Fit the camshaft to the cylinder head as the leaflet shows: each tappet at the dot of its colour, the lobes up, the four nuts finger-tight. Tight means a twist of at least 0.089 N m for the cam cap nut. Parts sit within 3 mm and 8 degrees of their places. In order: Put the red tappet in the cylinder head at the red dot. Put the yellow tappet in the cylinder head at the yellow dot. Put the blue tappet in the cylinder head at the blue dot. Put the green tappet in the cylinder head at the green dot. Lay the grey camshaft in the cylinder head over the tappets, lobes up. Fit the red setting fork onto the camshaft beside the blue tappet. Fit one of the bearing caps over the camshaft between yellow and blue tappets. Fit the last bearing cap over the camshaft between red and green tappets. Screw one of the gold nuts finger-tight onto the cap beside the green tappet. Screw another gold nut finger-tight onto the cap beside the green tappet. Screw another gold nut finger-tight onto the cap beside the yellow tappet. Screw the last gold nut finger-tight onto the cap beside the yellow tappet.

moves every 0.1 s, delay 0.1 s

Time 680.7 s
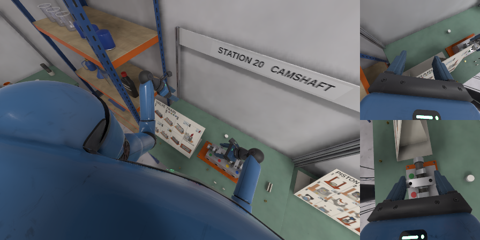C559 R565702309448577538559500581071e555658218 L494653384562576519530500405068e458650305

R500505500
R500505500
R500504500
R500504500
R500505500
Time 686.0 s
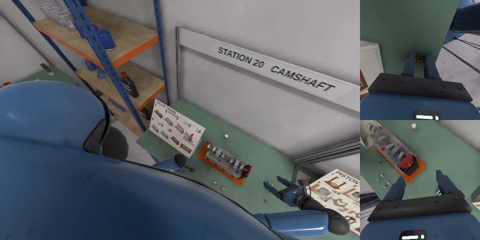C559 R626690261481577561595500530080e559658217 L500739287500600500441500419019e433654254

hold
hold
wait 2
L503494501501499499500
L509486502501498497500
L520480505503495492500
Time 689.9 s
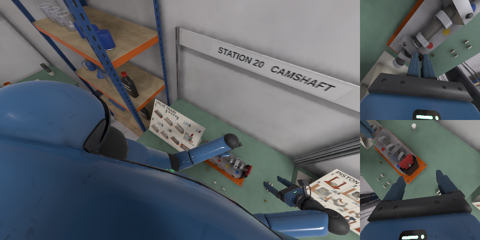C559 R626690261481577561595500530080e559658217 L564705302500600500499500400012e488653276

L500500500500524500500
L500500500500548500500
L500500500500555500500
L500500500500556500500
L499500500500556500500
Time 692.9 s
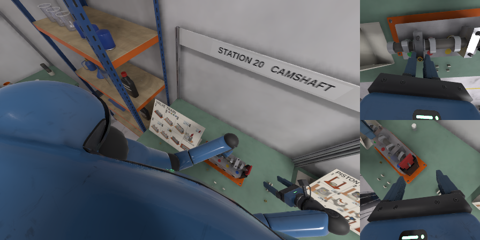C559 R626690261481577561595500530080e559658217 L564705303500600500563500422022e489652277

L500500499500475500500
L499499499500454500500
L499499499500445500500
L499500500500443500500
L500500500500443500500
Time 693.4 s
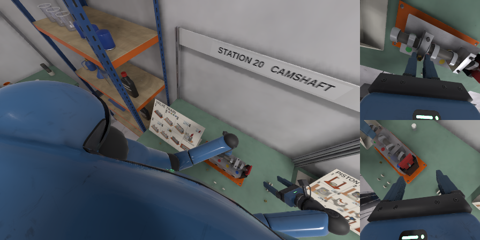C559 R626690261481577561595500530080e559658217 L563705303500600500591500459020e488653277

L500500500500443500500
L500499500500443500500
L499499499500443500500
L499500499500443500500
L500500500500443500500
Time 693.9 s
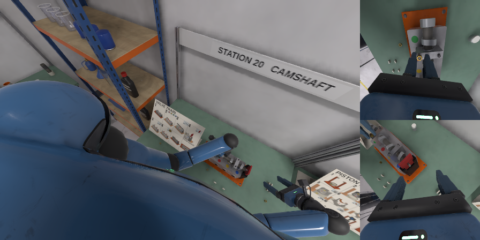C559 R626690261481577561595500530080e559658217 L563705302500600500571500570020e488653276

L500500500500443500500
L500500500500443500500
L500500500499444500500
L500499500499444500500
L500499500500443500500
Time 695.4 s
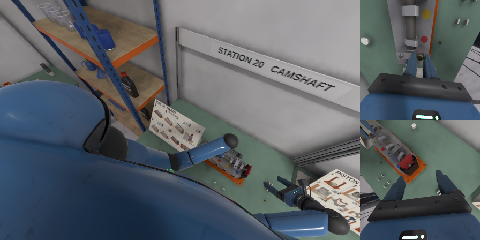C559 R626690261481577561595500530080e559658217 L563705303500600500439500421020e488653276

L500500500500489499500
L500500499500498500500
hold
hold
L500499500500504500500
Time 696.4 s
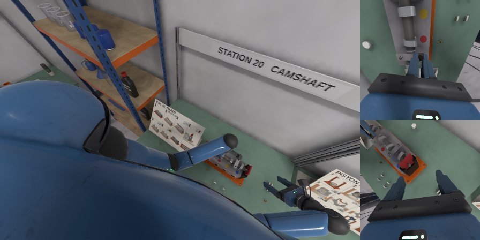C559 R626690261481577561595500530080e559658217 L563705302500600500419500441012e488653276

L501500500500557500500
L501500500500557500500
L500500500500557500500
L500500500500557500500
L500500500500557500500
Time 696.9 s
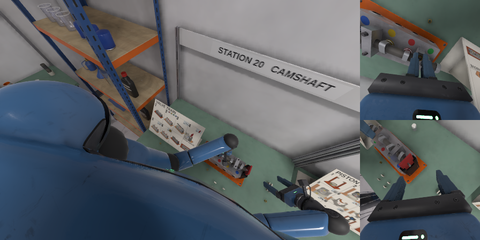C559 R626690261481577561595500530080e559658217 L563705302500600500411500545012e488653276

L501500500500557500500
L501500500500557500500
L501500500500557499500
L501500500500557499500
L501500500500557500500
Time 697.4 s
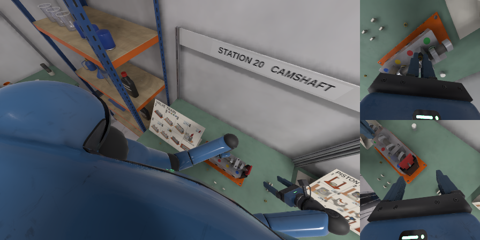C559 R626690261481577561595500530080e559658217 L563705302500600500499500600012e488653276

L500500500500557500500
L501500500500557500500
L501500500500557500500
L501500500500557500500
L501500500500557499500
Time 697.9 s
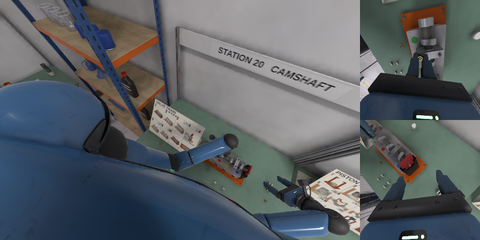C559 R626690261481577561595500530080e559658217 L563705302499600500588501547012e488653277

L501500500500557499500
L501500500500557500500
L501500500500557500500
L501500500500553499500
L501500500500533499500
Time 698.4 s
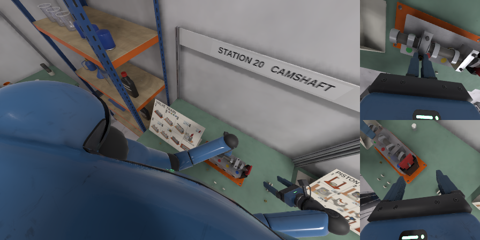C559 R626690261481577561595500530080e559658217 L563705302499600500583500444012e488653277

L501500500500511500500
hold
hold
L500500500500500500500
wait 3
L500500500500500500500
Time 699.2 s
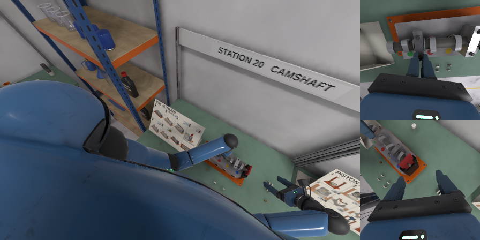C559 R626690261481577561595500530080e559658217 L563705302499600500562500422012e488653276

hold
hold
hold
L500500500500500500510
L500500500500500500508
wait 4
L500499500500494500500
L500499500500474499500
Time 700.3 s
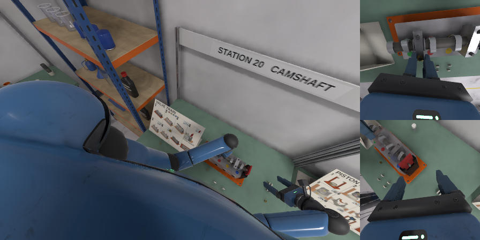C559 R626690261481577561595500530080e559658217 L563705302499600500562500422020e488653276

L500499500500455499500
L500500500500446500500
L500500500500443500500
L500500500500443500500
L500500500500443500500
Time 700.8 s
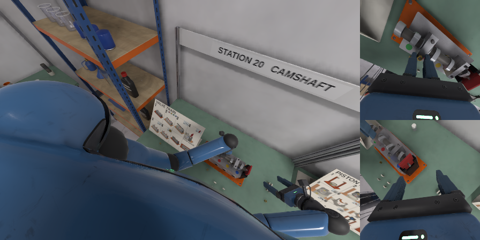C559 R626690261481577561595500530080e559658217 L563705302500600500600500491020e488653276

L500499500500443500500
L500499500499443500500
L500500500499443500500
L500500500500443500500
L500500500500443500500
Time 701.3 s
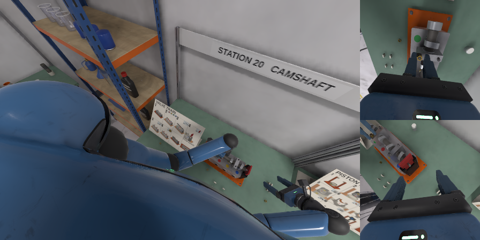C559 R626690261481577561595500530080e559658217 L563705303500600500554500584020e488653276

L500500500500443500500
L499500500500443500500
L500499500499443500500
L500499500499443500500
L500500500500443500500
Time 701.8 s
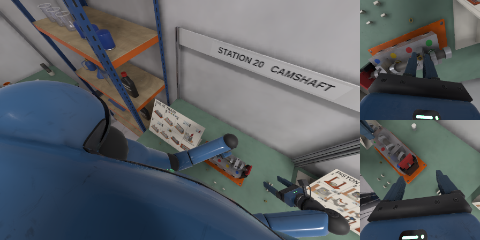C559 R626690261481577561595500530080e559658217 L563705303500600500450500587020e488653277

L500500499500443500500
L500500499500444500500
L500500500500443500500
L499500500500443500500
L499499500500443500500
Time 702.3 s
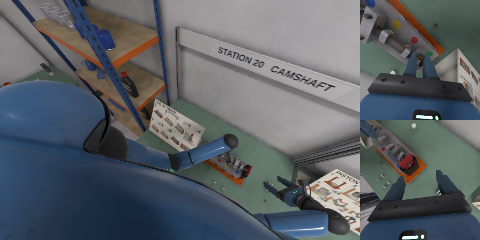C559 R626690261481577561595500530080e559658217 L563705302500600500400500496020e488653276

L500499500500443500500
L500500500500443499500
L500500500500447499480
L500500500500467500500
hold
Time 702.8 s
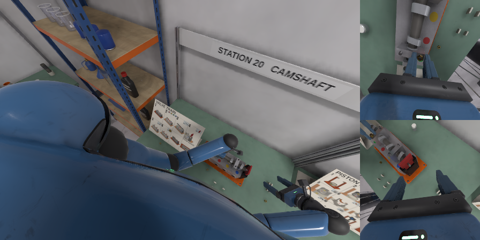C559 R626690261481577561595500530080e559658217 L563705302500600500455500411020e487653276

hold
L500500500500504500500
L500500500500524500500
L500500500500546500500
L500500500500555500500
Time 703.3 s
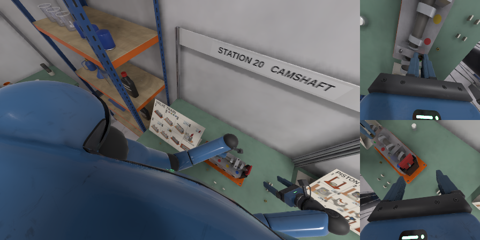C559 R626690261481577561595500530080e559658217 L563705302500600500450500414012e488653276

L500500501500556500500
L500500501500557500500
L500500501500557500500
L500500501500557500500
L500500501500557500500
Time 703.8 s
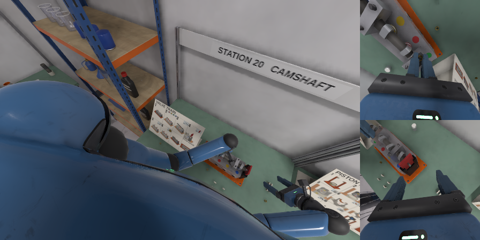C559 R626690261481577561595500530080e559658217 L563705303500600500400500503012e488653277

L500500501500557500500
L501500501501556500500
L501500501501556499500
L501500501500557499500
L501500501500558500500
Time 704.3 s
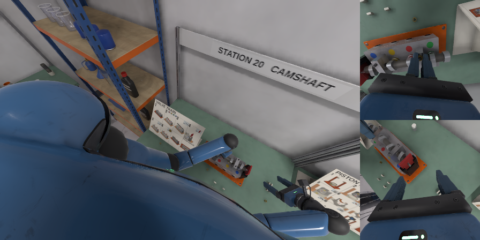C559 R626690261481577561595500530080e559658217 L563705303500600500456500590012e488653277

L501500500500557500500
L501500500500557500500
L501500500500557500500
L501500500500557499500
L501500500500557499500
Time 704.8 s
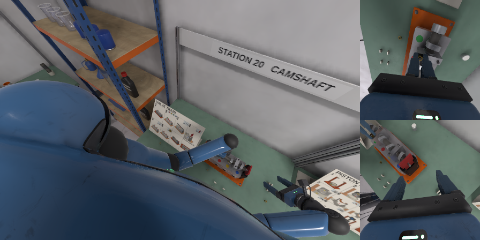C559 R626690261481577561595500530080e559658217 L563705302499600500560501580012e488653276

L501500500500557500500
L500500500500557500500
L500500500500557500500
L500500500500557499500
L500500500500557499500
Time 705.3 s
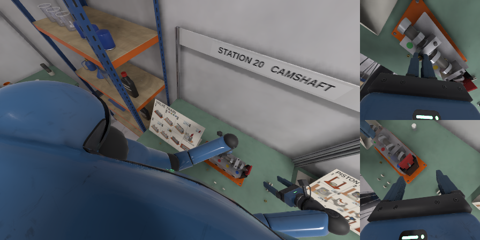C559 R626690261481577561595500530080e559658217 L563705302499600500599501484012e488653277

L500500500500553500510
L500500500500533500508
hold
hold
L500500500500496500500
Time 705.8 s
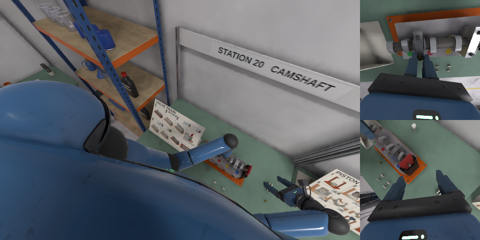C559 R626690261481577561595500530080e559658217 L563706302500600500563500422020e488653276

L500500500500476500500
L500499500500454500500
L500499500500445500500
L500500500500443500500
L500500500500443500500
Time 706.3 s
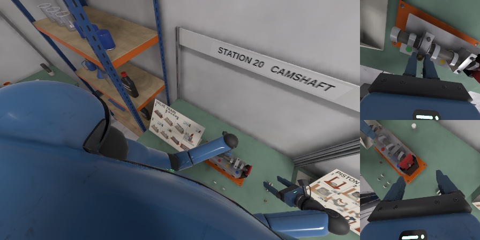C559 R626690261481577561595500530080e559658217 L563705303500600500595500469020e488653277

L500500500500443500500
L500500500500443500500
L500500500500443500500
L500500499500443500500
L499500499500443500500
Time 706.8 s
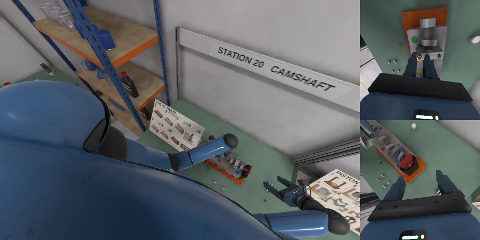C559 R626690261481577561595500530080e559658217 L563706303500600500571500570020e488653276

L499499500500443500500
L500499500500443500500
L501500500500443500500
L500500500499443500500
L500499500499443500500
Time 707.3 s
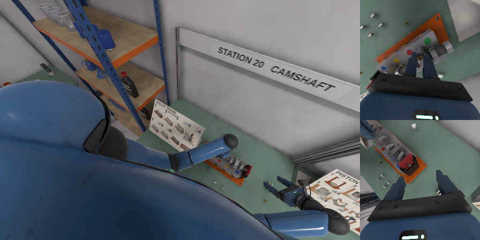C559 R626690261481577561595500530080e559658217 L563706302500600500470500595020e488653276

L500500500500443500500
L500500500500443500500
L499500500500443500500
L499500500500443500500
L500500500500443500500
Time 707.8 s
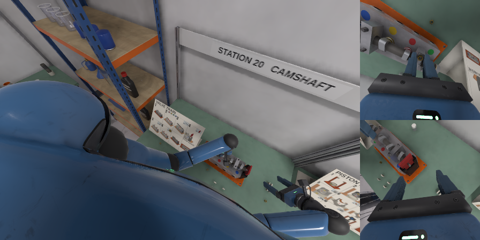C559 R626690261481577561595500530080e559658217 L563706303500600500402500517020e488653276

L500499500500443500500
L500499500500443500500
L500500500500443500500
L500500500500447500500
L500500500500467499500
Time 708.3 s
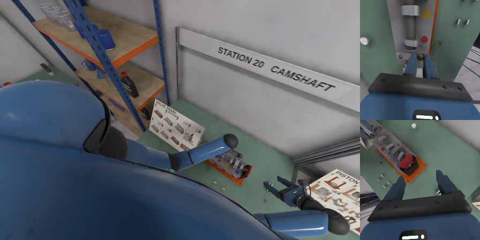C559 R626690261481577561595500530080e559658217 L563706303500600500439500421020e488653276

hold
L500500500500499500500
L500499500
L500499500500500500480
hold
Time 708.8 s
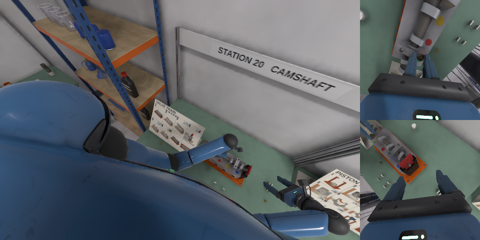C559 R626690261481577561595500530080e559658217 L563706303500600500464500407020e488653276

hold
hold
hold
hold
L500500500500504500500
